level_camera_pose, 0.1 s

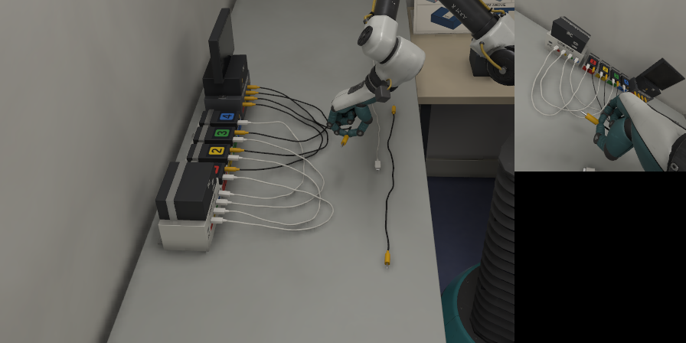R 136 836 1173, -2 100 -3, -94 -1 35, 0, tips 18 41 106, 19 55 109, 6 45 63, -10 43 56, -22 41 51. Base. Camera 1815, -5 62 79, 100 8 0
R534709543498600497406499535000t500500500i500500500m500500500r500500500l500500500 B500500500

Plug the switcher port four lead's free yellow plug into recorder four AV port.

R533703553503600504419500559001t506528475i508472474
